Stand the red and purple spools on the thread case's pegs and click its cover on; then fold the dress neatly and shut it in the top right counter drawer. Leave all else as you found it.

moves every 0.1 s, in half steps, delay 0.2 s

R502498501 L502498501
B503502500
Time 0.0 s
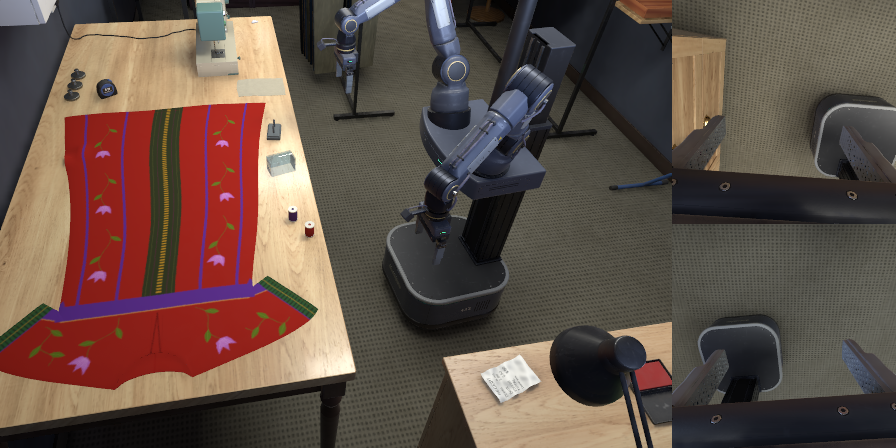C545 R515744677500600500472500596110e581651703 L573765496500600500472500596110e623660534

B511507499
B521513497
B531519496
B540524496
B546528495
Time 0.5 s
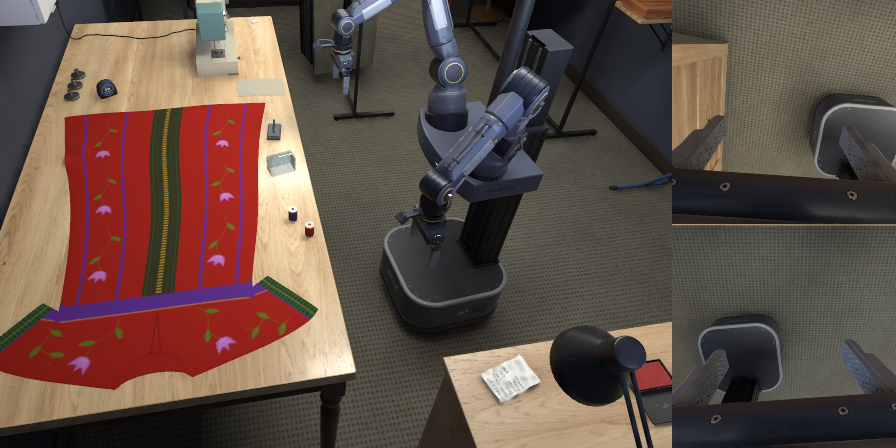C545 R511744673500600500473500596110e578651699 L567765491500600500473500596110e619660530

B550531494
B554532494
B555533494
B553532494
B548529494
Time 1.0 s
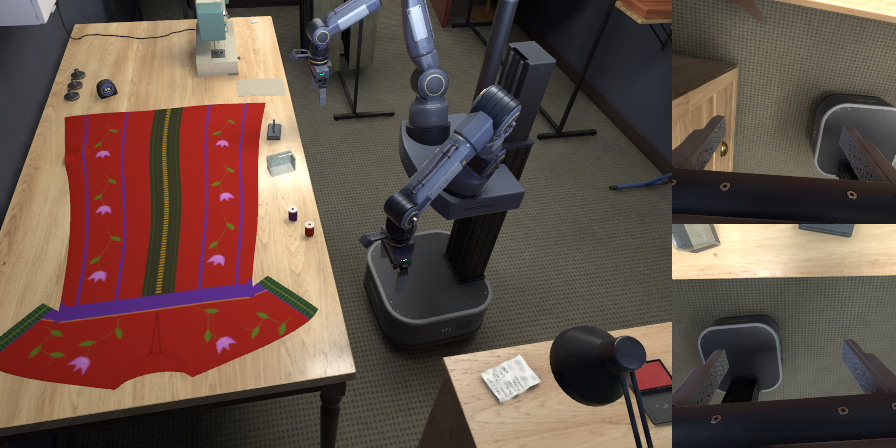C545 R490744652500600500475500597110e559651678 L543765469500600500475500597110e597660509

B541525495
B533520496
B525515497
B514509499
hold
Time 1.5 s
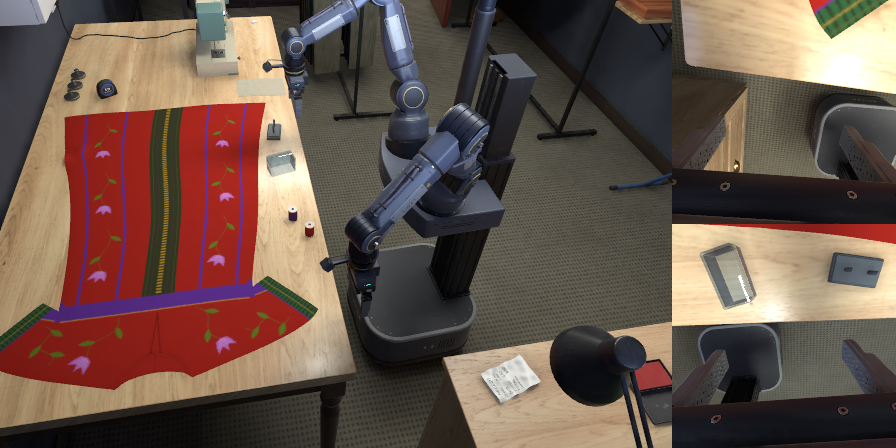C545 R472744635500600500477500597110e540651659 L521765451500600500477500597110e575660489

hold
hold
hold
hold
R502500501
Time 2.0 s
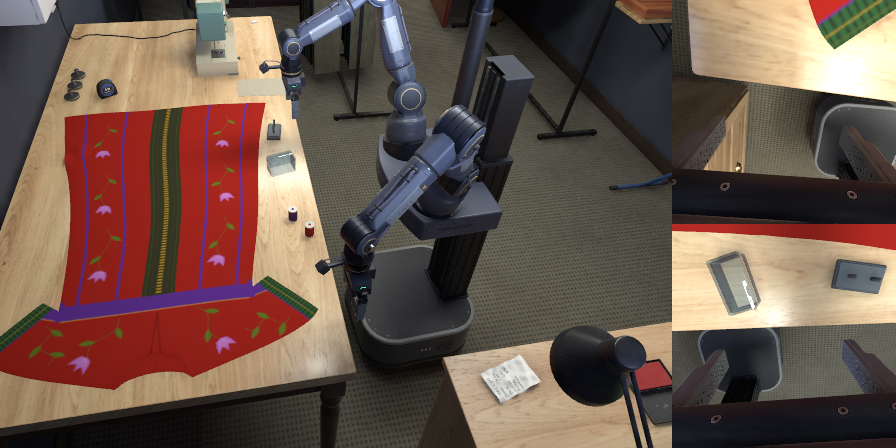C545 R471744634500600500477500597110e538651656 L520765450500600500477500597110e572660486

hold
hold
hold
R506506474500490500460
R513514446500478500460
R515520427500472500460
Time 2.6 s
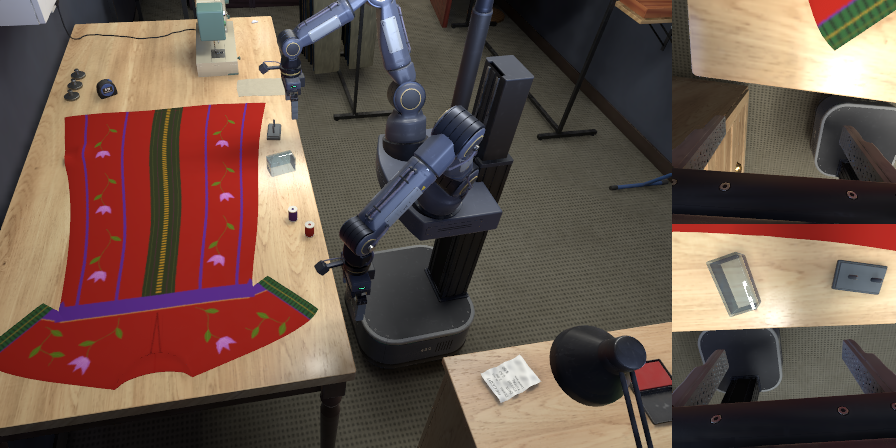C545 R470744633500600500477500597110e537651656 L519765450500600500477500597110e571660485

R518522416500468500500
R518522411500466500460
R518522411500464500468
R518524411498464499500
R517524415497466501500
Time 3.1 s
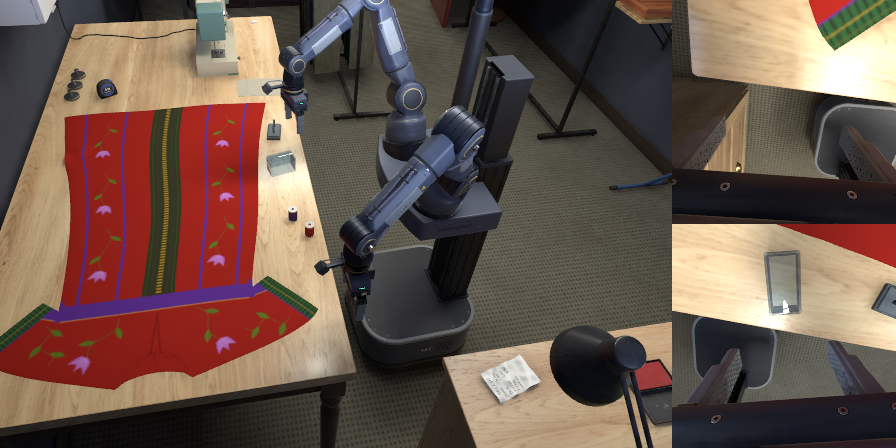C545 R474749613500600501452499588075e531652651 L519765450500600500477500597110e572660486

R518522413499466502500
R518522413500466500500
R518524411498464499500
R518524413498464499500
R518522413499466502500
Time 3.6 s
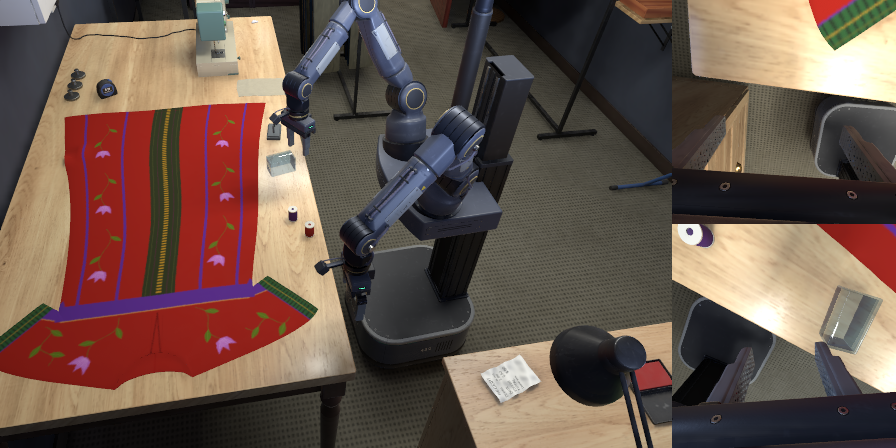C545 R479756589500600501426500567058e521656640 L519765450500600500477500597110e572660486

R518522413499466502500
R518522413498466499500
R518522413498466499500
R518524413499464502500
R518522413499464502500
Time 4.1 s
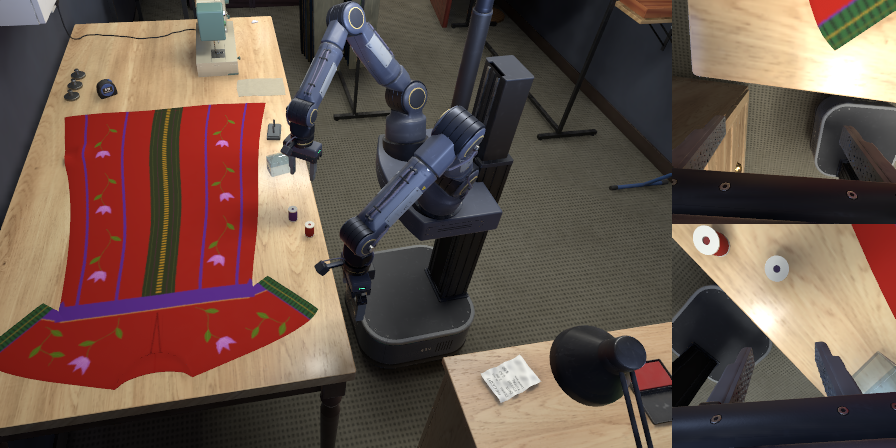C545 R483763564500600500408500539058e512663624 L519765450500600500477500597110e572660486

R518524411498466499500
R518522416498468499500
R514518434499472502500
R511512450499478502500
R506506474
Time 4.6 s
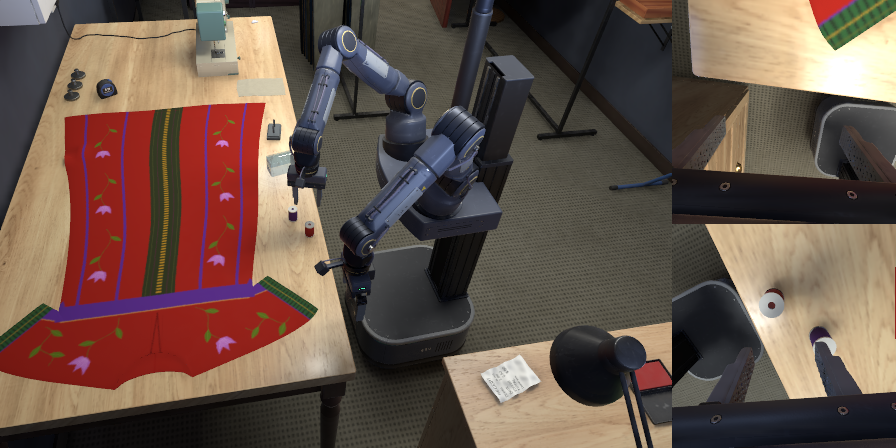C545 R488769540501600500400501507058e507673606 L519765450500600500477500597110e572660486

hold
hold
hold
hold
hold
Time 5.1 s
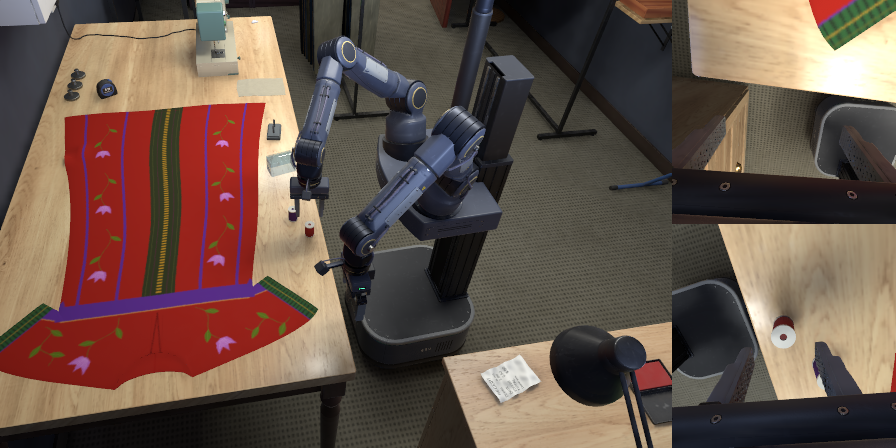C545 R489771533500600500400500497058e507676600 L519765450500600500477500597110e572660486

R503496504
R502496505
hold
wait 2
R502528501
R504556502e482532487
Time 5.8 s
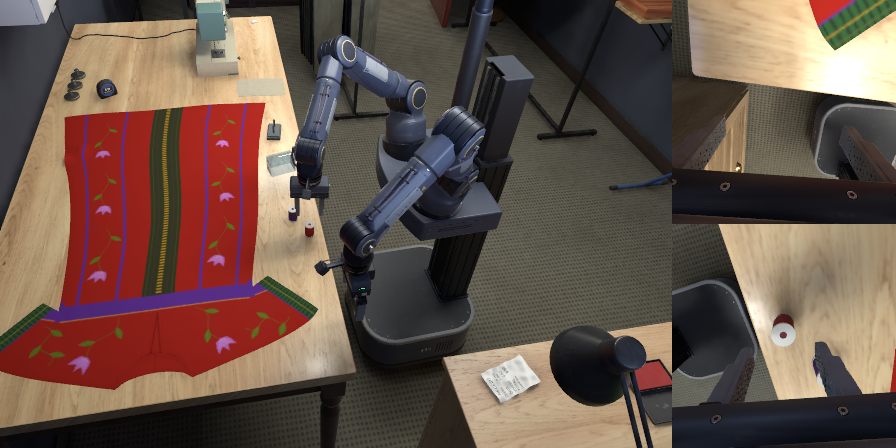C545 R489771533500600500400500498058e507676600 L519765450500600500477500597110e572660486

R504566502500498500500
R502560501
R502554501
R501546503
R501526503
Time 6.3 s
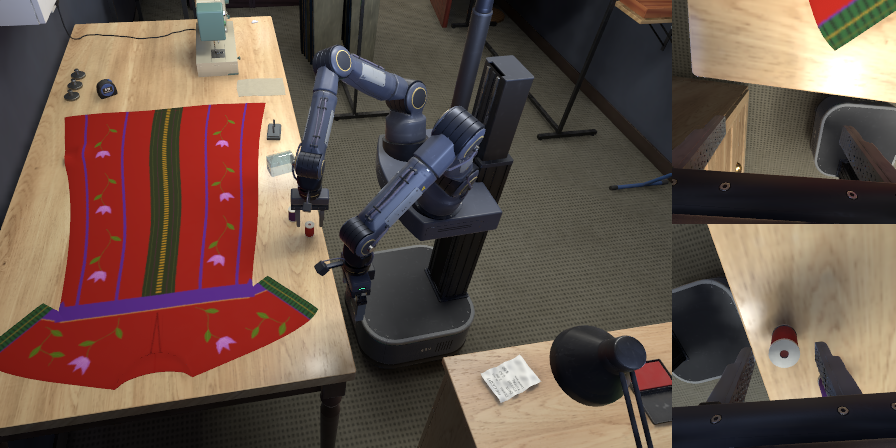C545 R489784533500600500400500497058e504683597 L519765450500600500477500597110e572660486

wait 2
R501498503500500500460
R501498503500500500460
R502498501500500500460
R502498501
R501498503500500500460
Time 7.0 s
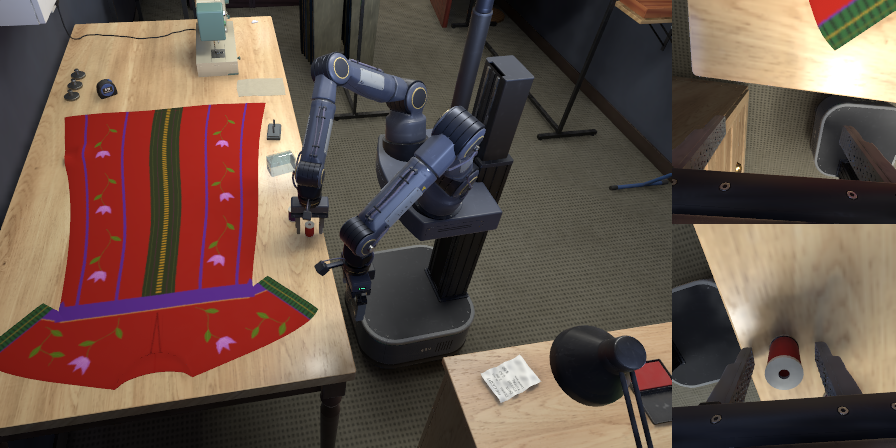C545 R489791533500600500400500497058e503686595 L519765450500600500477500597110e572660486

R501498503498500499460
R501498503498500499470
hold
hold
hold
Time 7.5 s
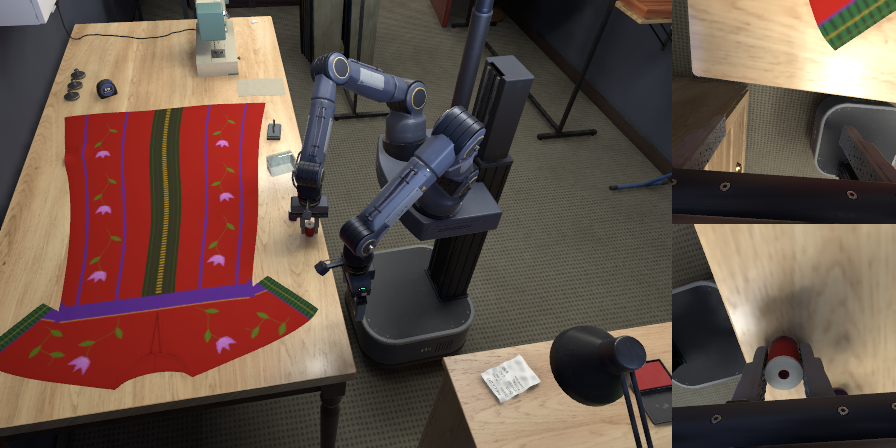C545 R489791533501600500400501497029e503686595 L519765450500600500477500597110e572660486

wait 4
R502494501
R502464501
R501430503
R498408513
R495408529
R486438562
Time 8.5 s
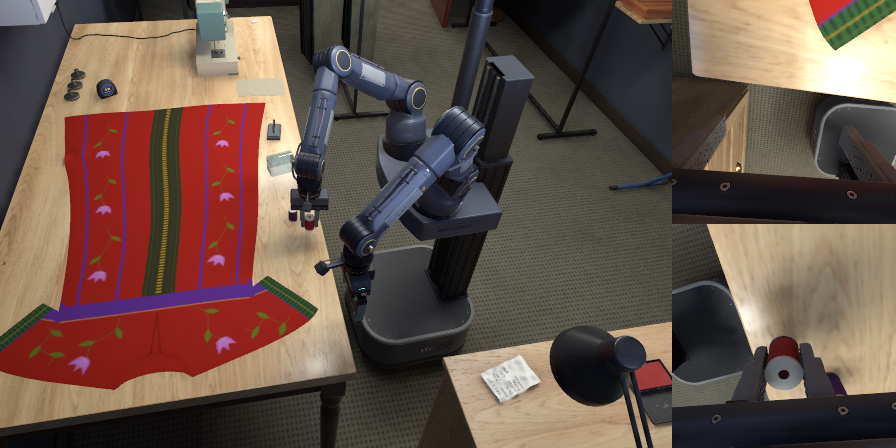C545 R489780533500600500400500497029e504682598 L519765450500600500477500597110e572660486

R475470592
R473494607
R472502609
R471504610
R472504609
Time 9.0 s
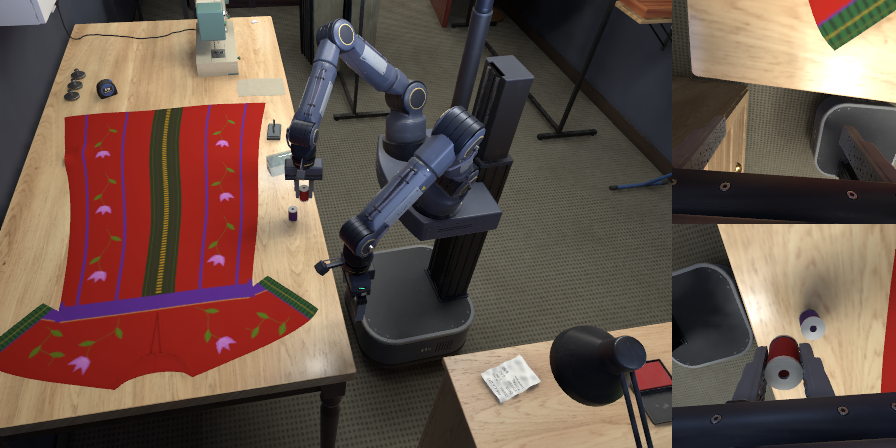C545 R484769554500600499400500497028e506671615 L519765450500600500477500597110e572660486

R473502607
R473502607
R473504607
R471504610e512496568
R471504610e514498567
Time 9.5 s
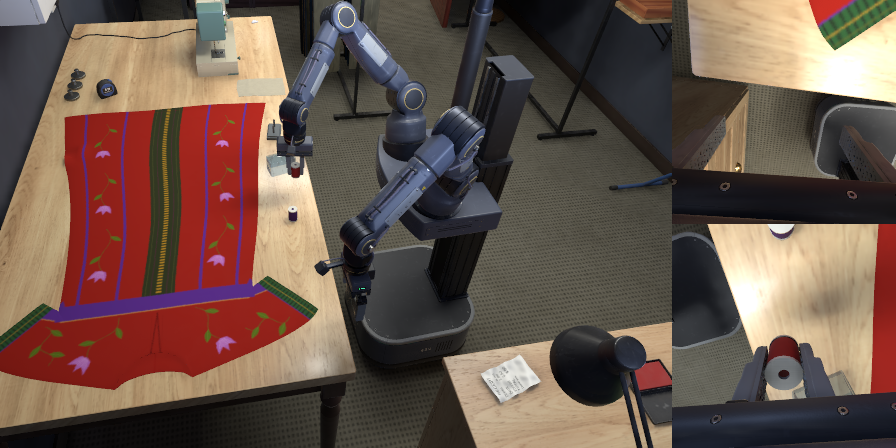C545 R475771583501600499400501497028e508666636 L519765450500600500477500597110e572660486

R473504607e516500559
R472504609
R471502606
R469502610
R473504607
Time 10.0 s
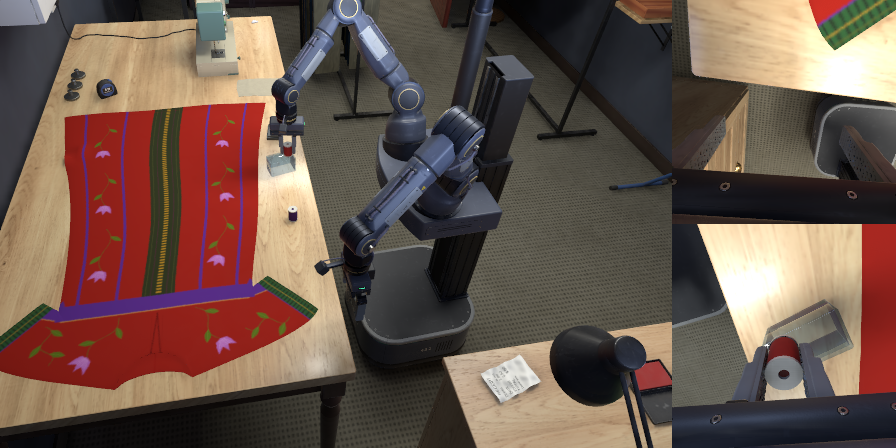C545 R467772613501600500400501497028e513665653 L519765450500600500477500597110e572660486

R473504607
R472504609501502503500
R473504607
R472502609
R472504604
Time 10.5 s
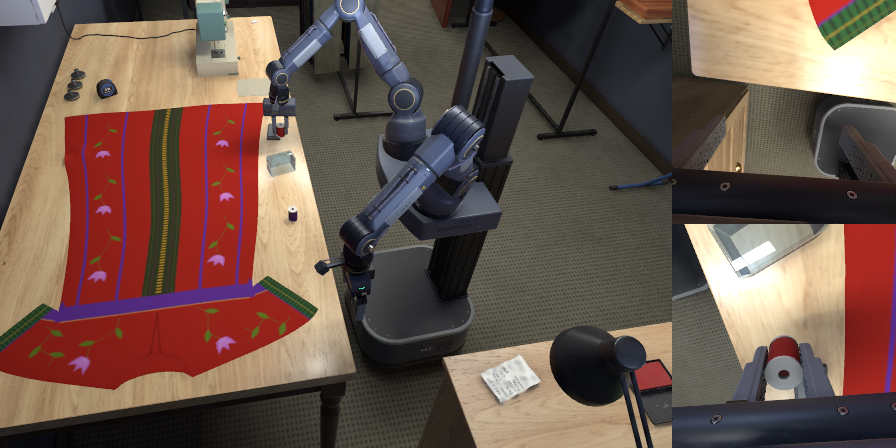C545 R459773642500600500400500497028e517667665 L519765450500600500477500597110e572660486

R472504604
R478502587
R486500566
R492500536
R498500513
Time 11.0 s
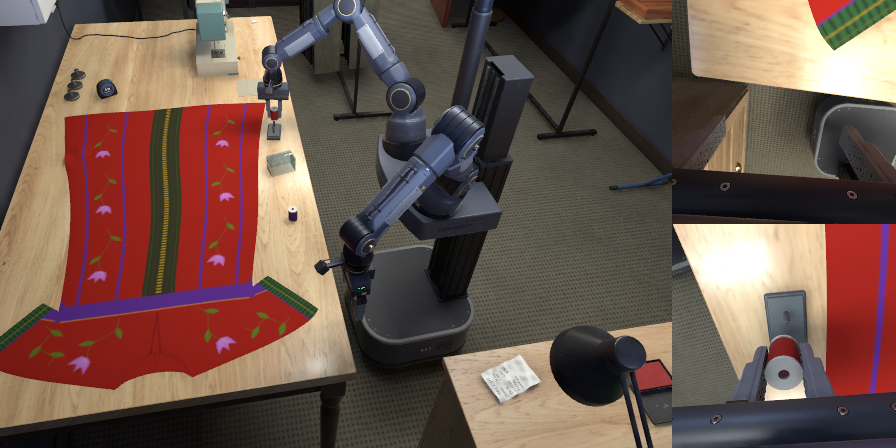C545 R452774669500600500400500497028e517672674 L519765450500600500477500597110e572660486

hold
hold
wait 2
R501498498
R502498496
hold
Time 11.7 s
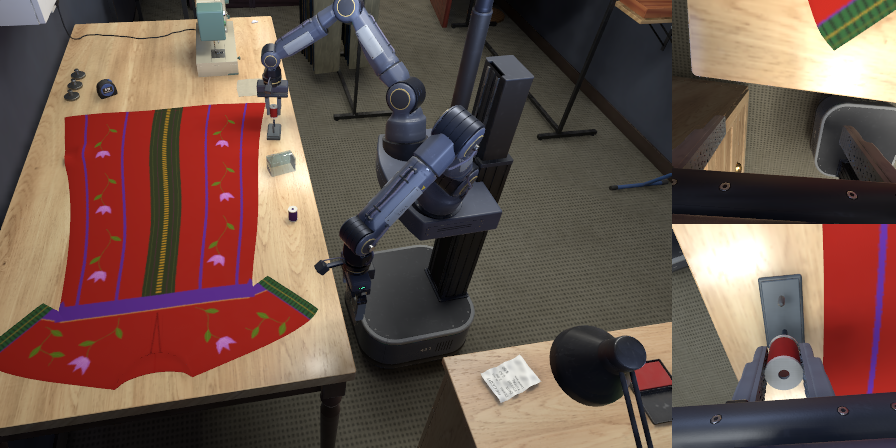C545 R451775671500600500400500497028e517673675 L519765450500600500477500597110e572660486

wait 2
R502500501
R502506501
R500510500
R500510500
R502510501
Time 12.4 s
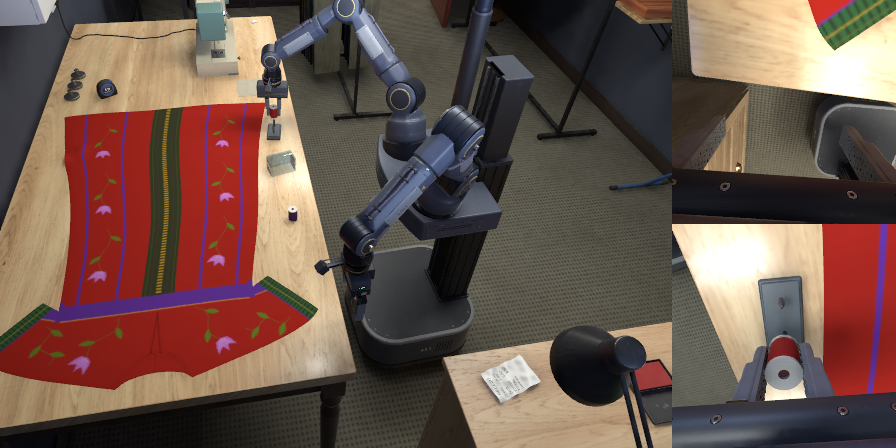C545 R451775671500600500400500497028e517674675 L519765450500600500477500597110e572660486

R502510501
R502510501
R502510501
R502510501
R503510499
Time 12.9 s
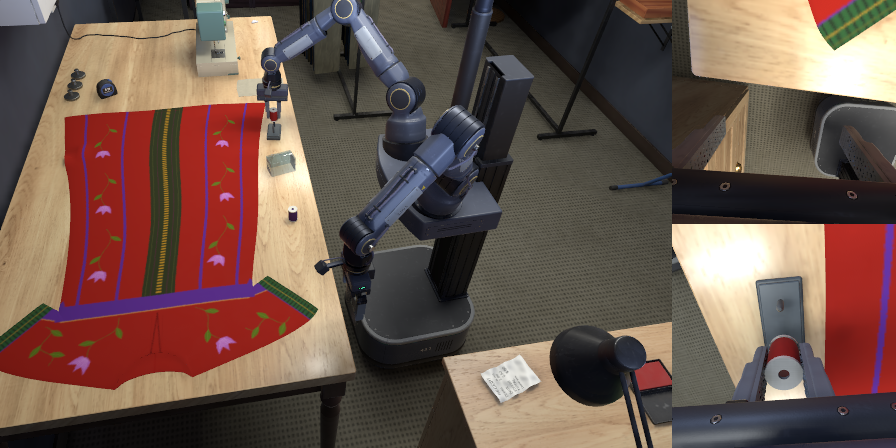C545 R451778671500600500400500497028e515675675 L519765450500600500477500597110e572660486

R503510499
R503510499
R502510501
R502510501
R500510500
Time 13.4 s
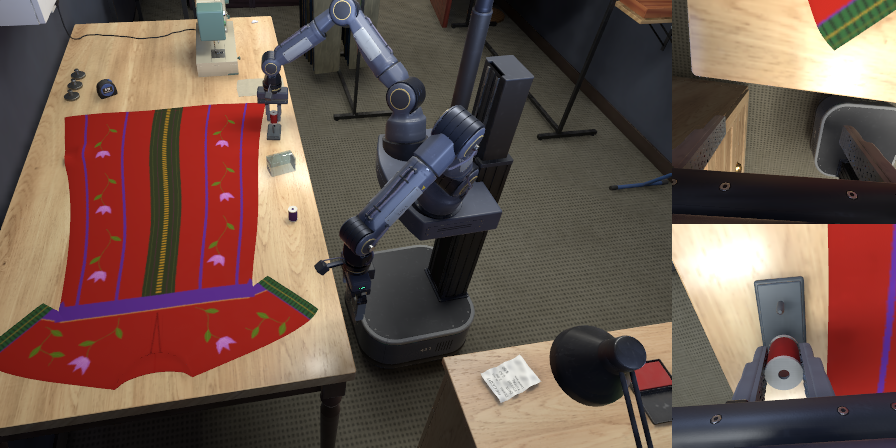C545 R451782671500600500400500497028e514677675 L519765450500600500477500597110e572660486

R501508498
R503508499
R502510501
R502510501
R502510501
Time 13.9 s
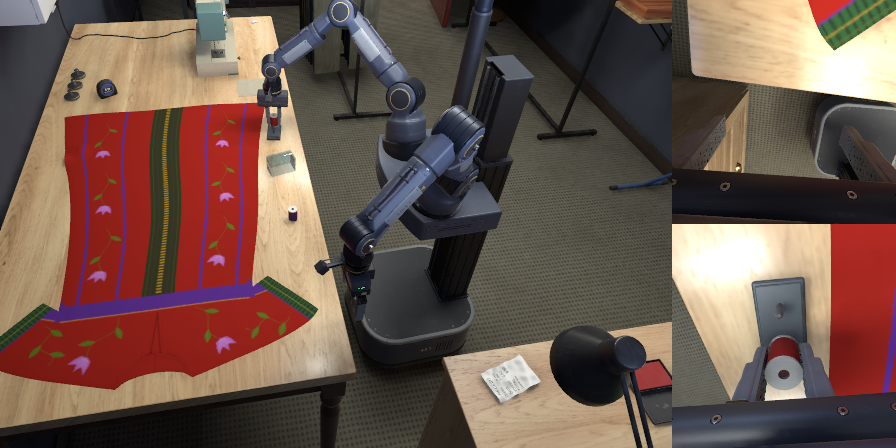C545 R451785671500600500400500497028e513678676 L519765450500600500477500597110e572660486

R502510501
R502498501
hold
hold
hold
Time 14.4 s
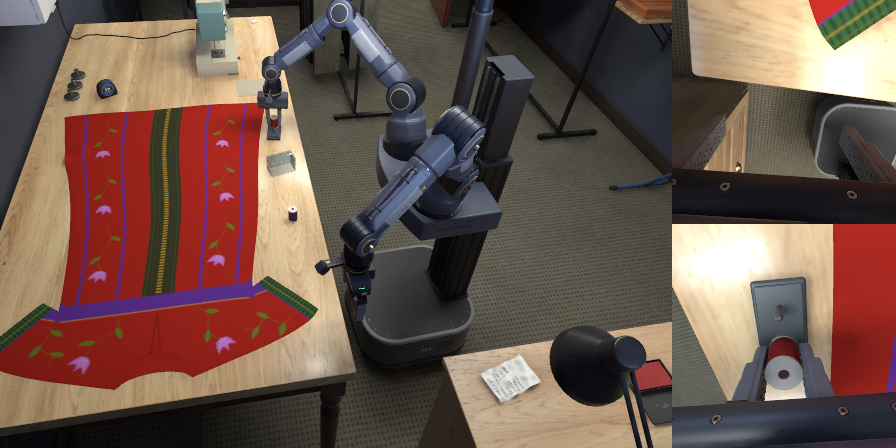C545 R451786671500600500400500497028e512679676 L519765450500600500477500597110e572660485

hold
hold
R502498501500500500519
hold
hold
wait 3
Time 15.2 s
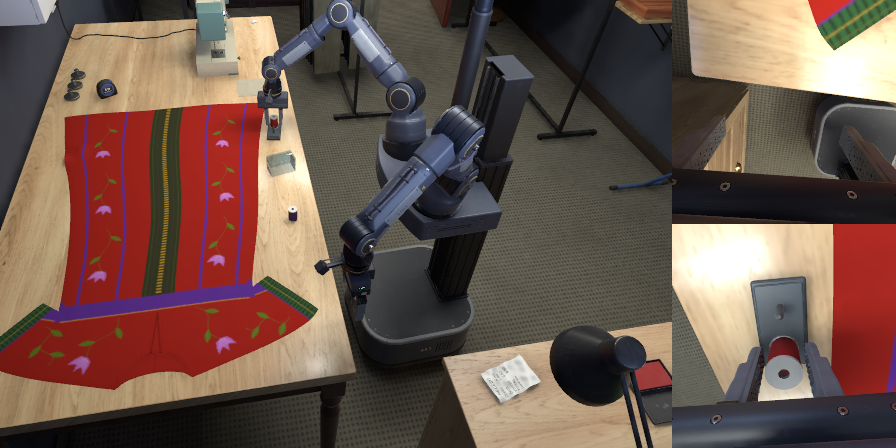C545 R451786671500600500400500497045e512679676 L519765450500600500477500597110e572660486

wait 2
R503492499
R501464498
R501432498
R503410495
R505408480500498500510
R513438446
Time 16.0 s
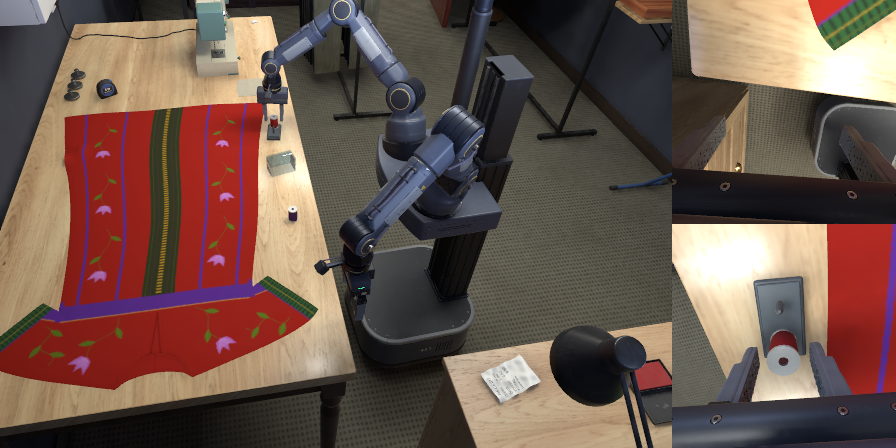C545 R451779671500600500400500498047e515675675 L519765450500600500477500597110e572660486

R519476414
R522498400
R522504395
R524504396
R523504398
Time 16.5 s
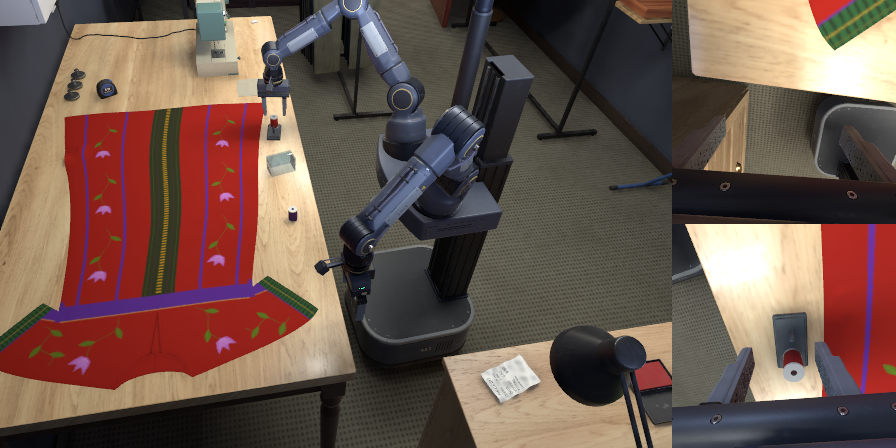C545 R454766654500600500400500497057e520666668 L519765450500600500477500597110e572660486

R523504398
R523504398
R524504396
R522504400
R523506398
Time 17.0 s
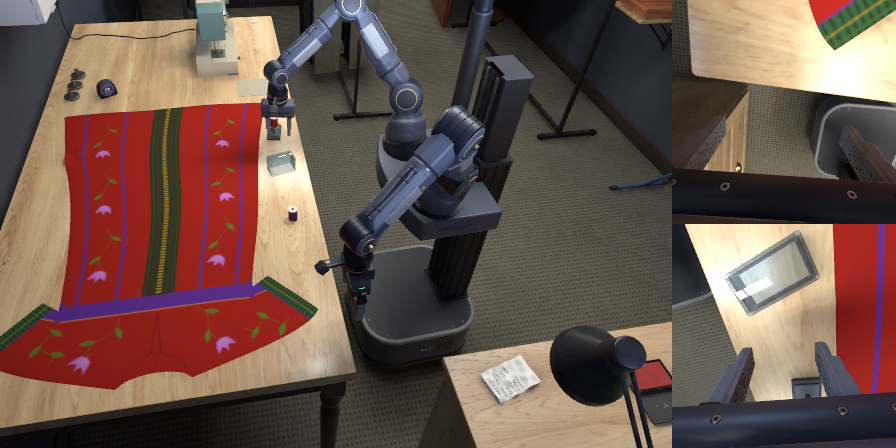C545 R460767625500600500400500497057e516664658 L519765450500600500477500597110e572660486

R523504398
R523504398e471514450
R522504400
R522504395498500499500
R521504397
